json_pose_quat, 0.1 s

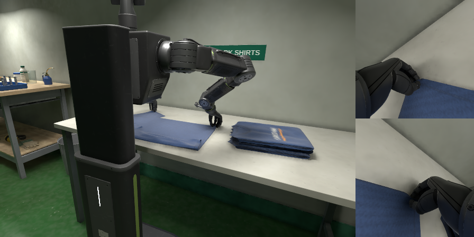R 553 -228 11, -3 1 -100, 88 -48 -3, 4, tips 14 35 101, 18 51 104, 3 53 104, -11 51 102, -23 53 92. L 700 266 12, -3 0 -100, -96 -28 3, 3, tips 13 -36 101, 18 -50 104, 3 -53 104, -10 -51 102, -23 -53 92. Base. Camera -581 -462 408, 88 37 -30, 39 -92 1
{"right": {"position": [0.553, -0.228, 0.011], "rotation": [0.012, -0.860, -0.510, 0.008], "gripper": 0.004, "thumb": [0.014, 0.035, 0.101], "index": [0.018, 0.051, 0.104], "middle": [0.003, 0.053, 0.104], "ring": [-0.011, 0.051, 0.102], "little": [-0.023, 0.053, 0.092]}, "left": {"position": [0.700, 0.266, 0.012], "rotation": [0.011, 0.800, -0.599, -0.010], "gripper": 0.003, "thumb": [0.013, -0.036, 0.101], "index": [0.018, -0.050, 0.104], "middle": [0.003, -0.053, 0.104], "ring": [-0.010, -0.051, 0.102], "little": [-0.023, -0.053, 0.092]}, "base": [0.000, 0.000, 0.000]}

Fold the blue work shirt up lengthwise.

{"right": {"position": [0.550, -0.227, 0.012], "gripper": 0.000, "thumb": [0.014, 0.038, 0.101], "index": [0.017, 0.048, 0.104], "middle": [0.003, 0.051, 0.104], "ring": [-0.011, 0.050, 0.102], "little": [-0.023, 0.051, 0.092]}, "left": {"position": [0.698, 0.265, 0.011], "gripper": 0.000, "thumb": [0.013, -0.038, 0.100], "index": [0.018, -0.047, 0.103], "middle": [0.003, -0.050, 0.104], "ring": [-0.010, -0.049, 0.102], "little": [-0.023, -0.050, 0.092]}}
